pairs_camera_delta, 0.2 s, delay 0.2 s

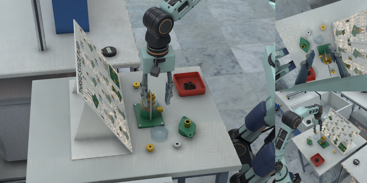R 60 22 1457, 1 78 63, -99 10 -11, 58. Base. Camera 1059, 0 -78 -62

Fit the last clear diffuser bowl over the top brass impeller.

position x=+11 y=+67 z=+15 rotation rx=-0.4 ry=-0.2 rz=+0.3 grip=+16 | base forward=+0 left=+0 turn_left=+0.0
